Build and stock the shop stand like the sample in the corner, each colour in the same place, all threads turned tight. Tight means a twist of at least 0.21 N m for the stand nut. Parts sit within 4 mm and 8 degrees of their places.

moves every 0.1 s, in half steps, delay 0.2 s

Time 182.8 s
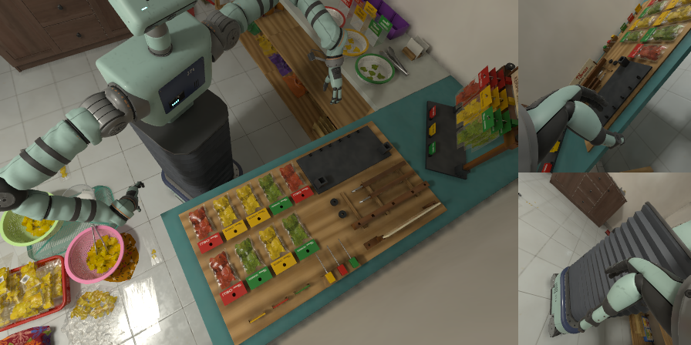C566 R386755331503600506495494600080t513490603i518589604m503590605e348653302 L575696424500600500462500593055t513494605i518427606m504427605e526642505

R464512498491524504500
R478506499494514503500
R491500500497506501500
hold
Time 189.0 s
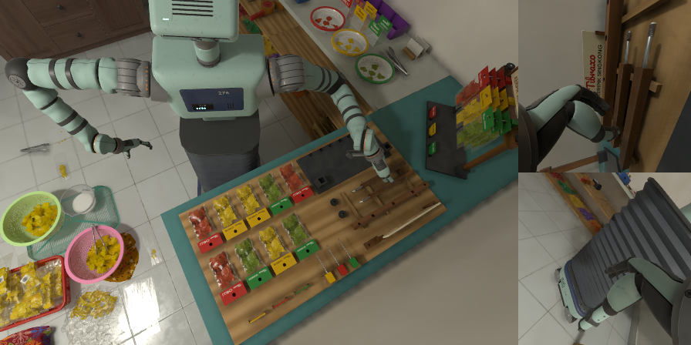C566 R375758387500600499581501558080t513490603i518589604m503590605e334649391 L633722354560576523461504592032t513483605i518438605m504439605e582696436

L505492507
hold
hold
hold
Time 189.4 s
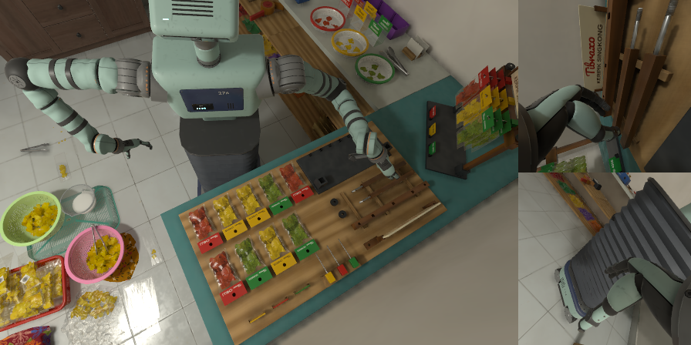C566 R375758387500600499581501558080t513490603i518589604m503590605e334649391 L635720357558574533451500587032t513483605i518438605m504439605e583697433

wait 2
L501498498
hold
L500498500
hold
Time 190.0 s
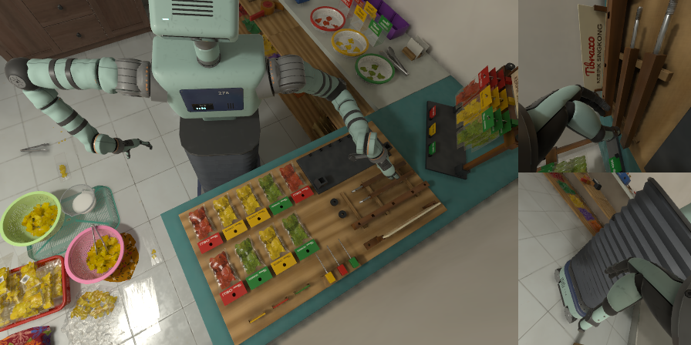C566 R375758387500600499581501558080t513490603i518589604m503590605e334649391 L635720356558574533451500587032t513483605i518438605m504439605e583697433

hold
L499518502500498500500
L498536503
L498542503
L498544503t500497500i500503500m500503500
L499538502t500495500i500505500m500505500
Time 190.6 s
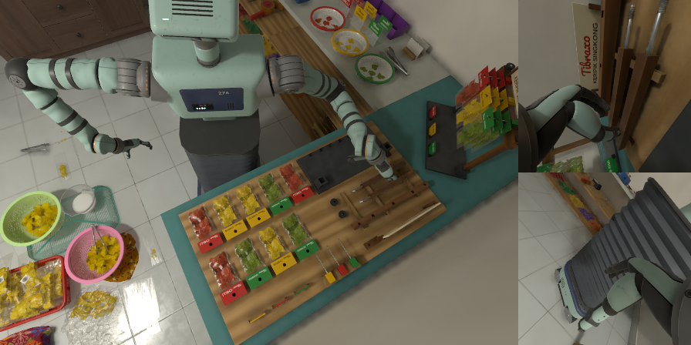C566 R375758387500600499581501558080t513490603i518589604m503590605e334649391 L635726357558574533450500587032t513483605i518438605m504439605e581700433

L499526502t500495500i500505500m500505500
L499512502t500495500i500505500m500505500
L500502500t500496500i500505500m500505500
L500498500t500496500i500505500m500505500
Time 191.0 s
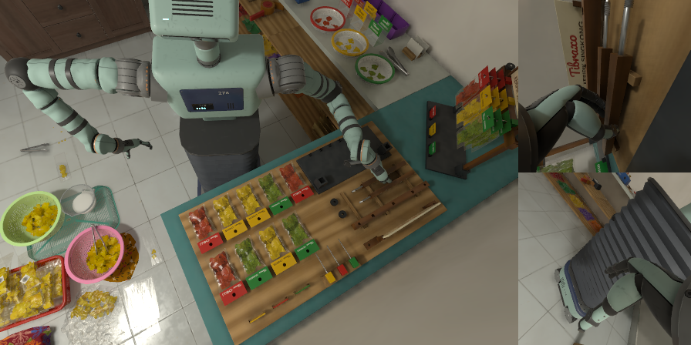C566 R375758387500600499581501558080t513490603i518589604m503590605e334649391 L634734357558574533450500587023t513478605i518443605m504443605e579701433

Lt500496500i500505500m500505500
Lt499500500i500505500m500501500
Lt500496499i500502499m500501499
Lt501491497i500504498m500502498
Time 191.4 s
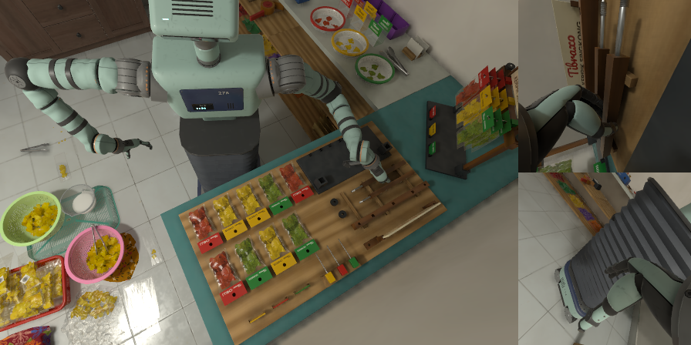C566 R375758387500600499581501558080t513490603i518589604m503590605e334649391 L634734357558574533450500587015t513476605i518448606m504448606e579701433

Lt501486495i500506497m500504498
L502494501t501487496
L499476502i499508498
L499456502
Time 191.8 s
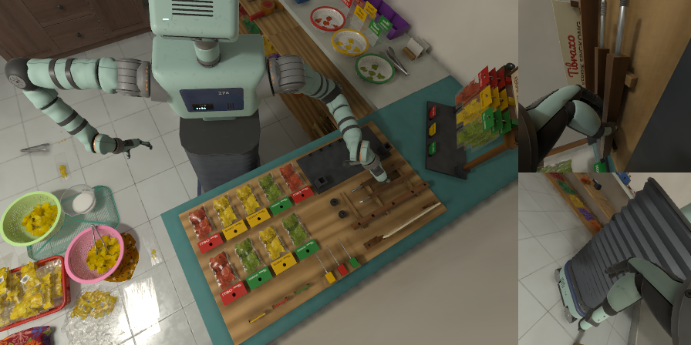C566 R375758387500600499581501558080t513490603i518589604m503590605e334649391 L634734357558574533450500587014t513474604i518448605m504448605e579701433

L500438500498496503500
L501424498495492509500
L502430497493488517500
L502444497491486525500
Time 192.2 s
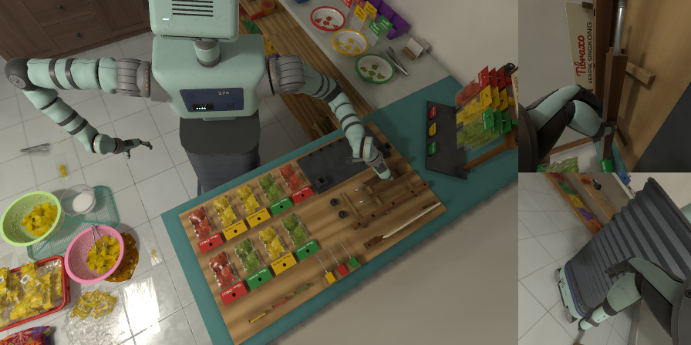C566 R375758387500600499581501558080t513490603i518589604m503590605e334649391 L634723357556576533448500586013t513474604i517448605m504448605e582700432

L504450497490486531500e522490469
L506452501487486532500
L509454508485488531500
L509454512485492531500
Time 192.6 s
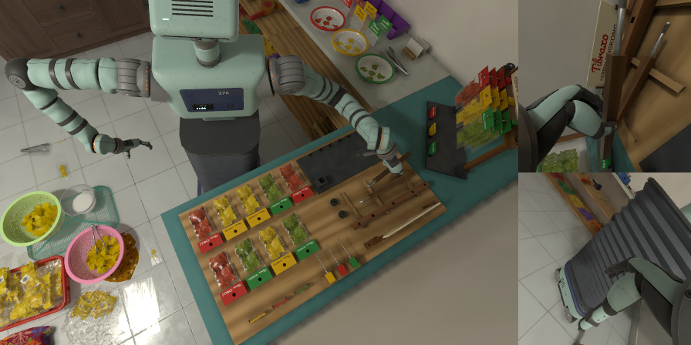C566 R375758387500600499581501558080t513490603i518589604m503590605e334649391 L635711356533589531439495579013t513474604i517448606m504448605e586698425

L511456518485494531500
L512460520482494531500
L512464523481496530500
L513466526482498529500
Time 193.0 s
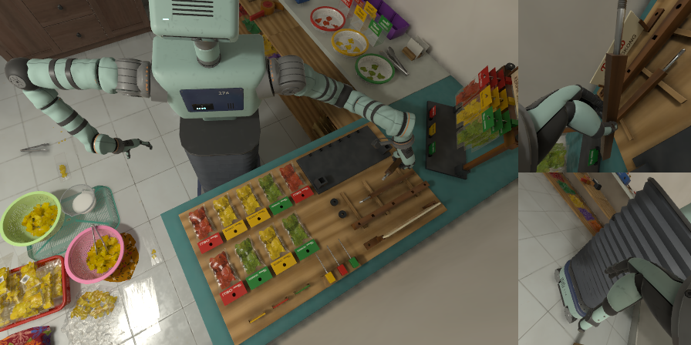C566 R375758387500600499581501558080t513490603i518589604m503590605e334649391 L636703358512597522437490577013t513474604i517448606m504448605e590693424

L514468528482498529500
L515470531479500529500e505488507
L514476533477500528500
L513478535478500527500
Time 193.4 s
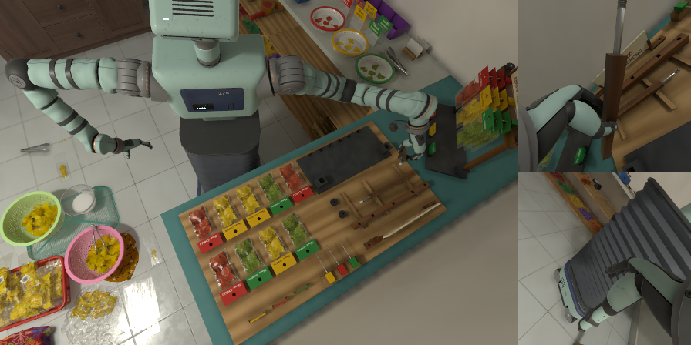C566 R375758387500600499581501558080t513490603i518589604m503590605e334649391 L638696363489599507439487578013t513474604i517448606m504448605e592689426

L513480537476502526500
L512484539476504526500
L512486539476504526500
L510488540476504526500
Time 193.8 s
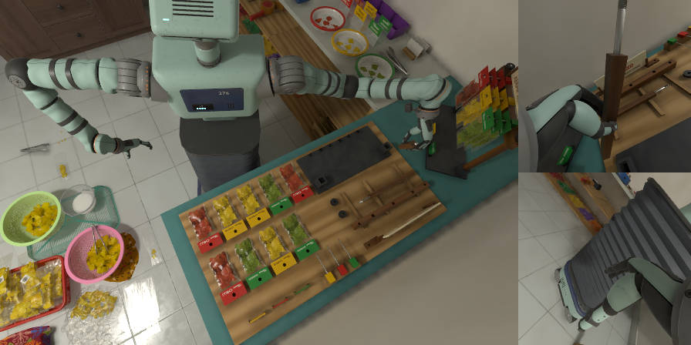C566 R375758387500600499581501558080t513490603i518589604m503590605e334649391 L641692371468594490442489581013t513474604i517448606m504448605e592687429

L507492541475504525500
L506496542476504523500
L504498541476504523500
L503498540476506523500e500492504
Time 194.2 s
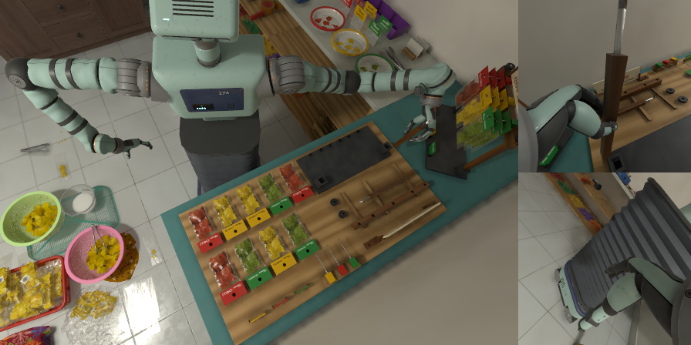C566 R375758387500600499581501558080t513490603i518589604m503590605e334649391 L643690380448581472447495585013t513474604i517448606m504448605e592684432

L502500533480504519500
L501500523487502511500
L498498512494502506500
Lt500489497i500508497
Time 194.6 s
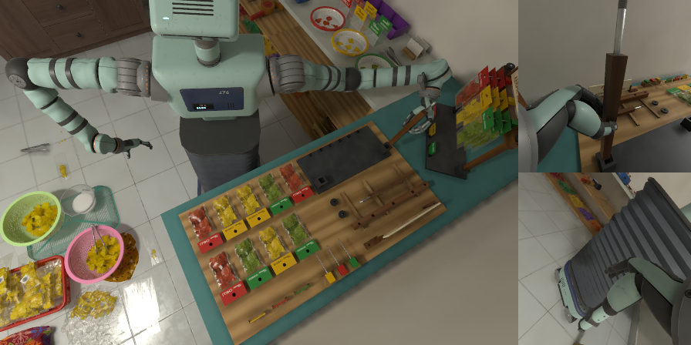C566 R375758387500600499581501558080t513490603i518589604m503590605e334649391 L643690386437569463450501586013t513474604i517448606m504448605e592683434

hold
hold
hold
hold
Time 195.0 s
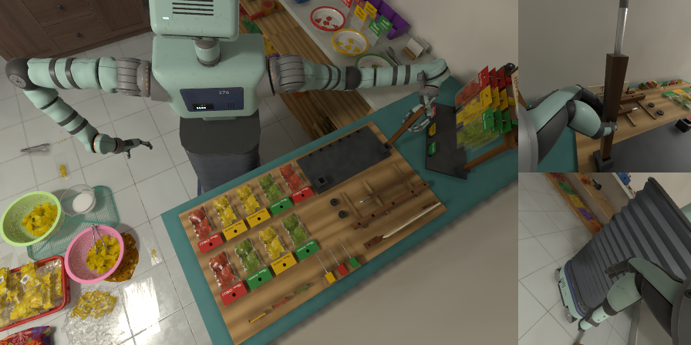C566 R375758387500600499581501558080t513490603i518589604m503590605e334649391 L643690387436567462450501587014t512474604i518449605m504448605e592683434

L498496499
hold
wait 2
L498502499502498501500
L497508498503496502500
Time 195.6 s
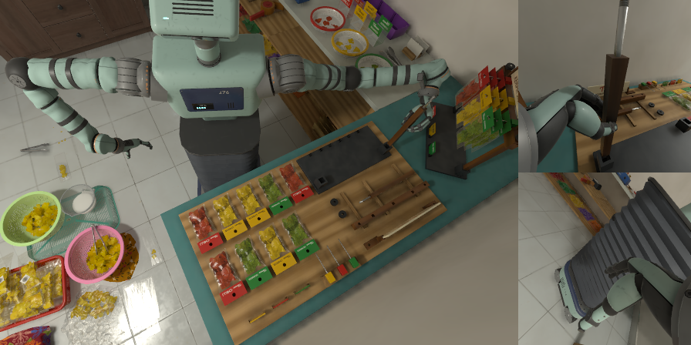C566 R375758387500600499581501558080t513490603i518589604m503590605e334649391 L642690387436567462450501587014t512474604i518449605m504448605e592683434

L497510496504496500500
L497508496504496500500
hold
Lt502488497
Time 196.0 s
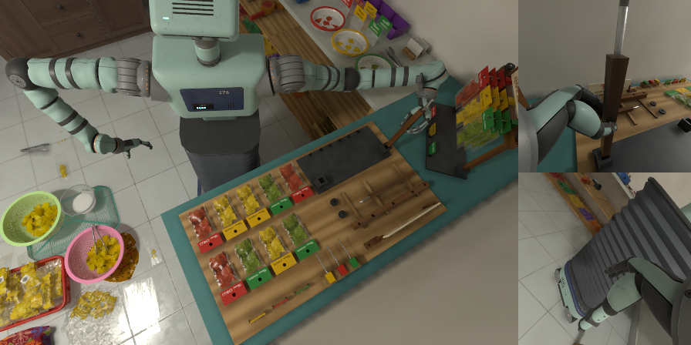C566 R375758387500600499581501558080t513490603i518589604m503590605e334649391 L642693386437568463448498585014t512474604i518449605m504448605e591685434

hold
hold
L499504502
L499510502
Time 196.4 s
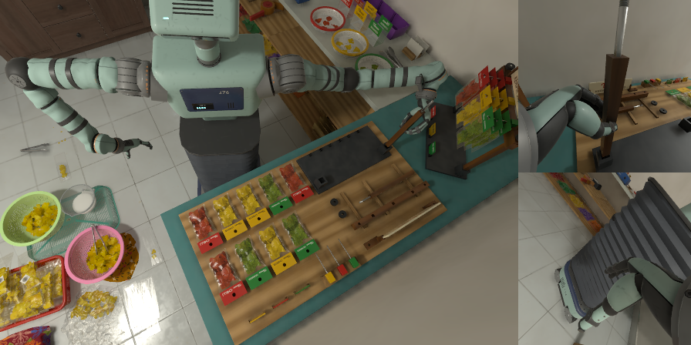C566 R375758387500600499581501558080t513490603i518589604m503590605e334649391 L642693386437568463447498585014t512474604i518449605m504448605e591685434

L500510500
L500508500
L497504501
hold
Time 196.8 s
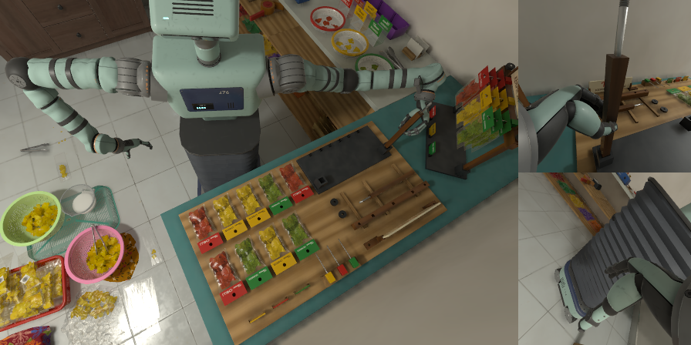C566 R375758387500600499581501558080t513490603i518589604m503590605e334649391 L642696386437568463448498585014t512474604i518449605m504448605e590686433

hold
L500496500
hold
L500500500
L500518500
L500536500
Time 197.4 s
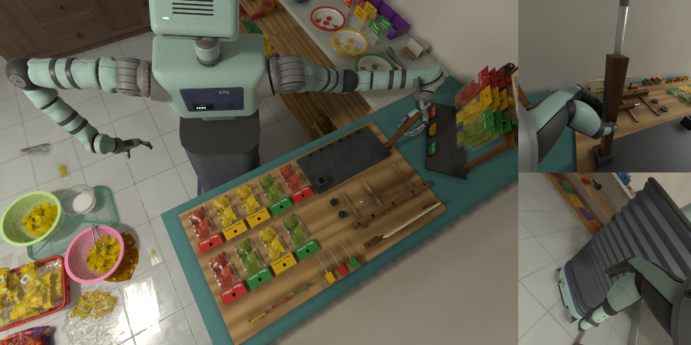C566 R375758387500600499581501558080t513490603i518589604m503590605e334649391 L642696386437568463447498585014t512474604i518449605m504448605e590686433

L500538500
L500528500e496516486
L499514502
L499502502
